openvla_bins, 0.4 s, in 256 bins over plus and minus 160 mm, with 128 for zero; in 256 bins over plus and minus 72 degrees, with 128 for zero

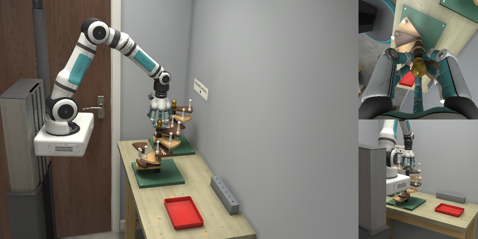R -102 23 1849, -7 92 38, 95 18 -25, 42, tips 0 -28 146, 27 -9 147, 17 24 146, -17 23 146, -27 -9 147. Base. Camera 1017, 7 -92 -38

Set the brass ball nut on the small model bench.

128 128 128 122 202 159 36 128 134 126 120 130 124 124 122 125 132 122 125 136 130 124 128 128 128
